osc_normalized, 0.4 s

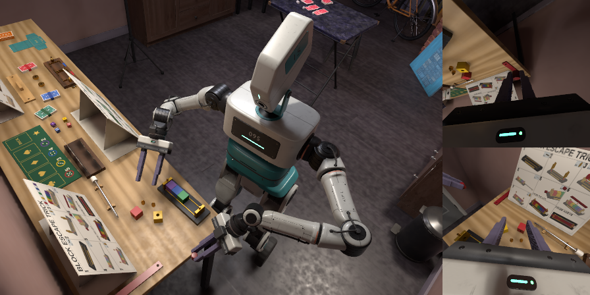R 458 -264 177, 72 33 -62, 36 -93 -8, 57. L 544 69 138, 60 -38 -71, 54 84 0, 21. Base. Camera 872 314 1192, -55 -34 -76, -61 79 8

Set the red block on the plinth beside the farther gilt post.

[0.277, -0.008, -0.465, -0.134, 0.260, -0.469, 0.12, 0.000, 0.000, 0.000, 0.000, 0.000, 0.000, 1.00, 0.000, 0.000, 0.000]
